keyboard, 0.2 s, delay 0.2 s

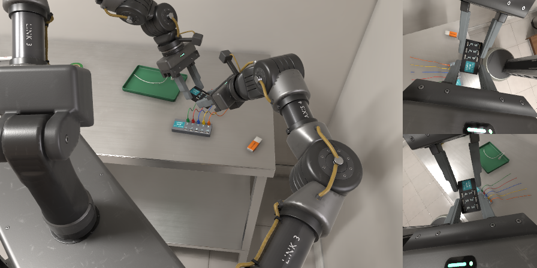R 18 663 730, -59 67 45, 60 -1 80, 39. L -18 654 756, 42 86 -30, -60 1 -80, 41. Camera 1741, 0 74 67, 100 -1 0

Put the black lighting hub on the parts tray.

R> z17 L> x40
